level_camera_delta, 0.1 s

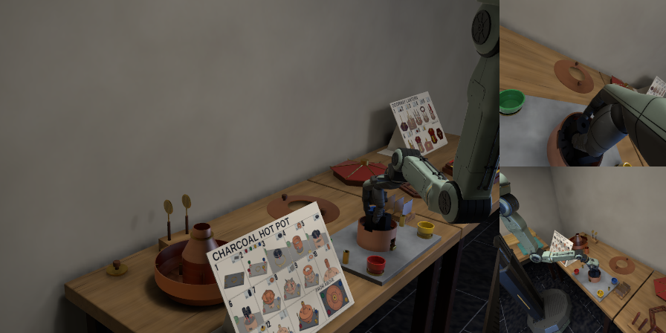R 415 750 1655, -1 100 1, -30 -1 96, 16, tips 19 33 149, 20 82 150, 8 54 76, -14 52 68. Base. Camera 872, 1 34 94, 100 -2 0

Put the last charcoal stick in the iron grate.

R500502500500500500485t501508498i501491498m500499500r500499500 B500500500
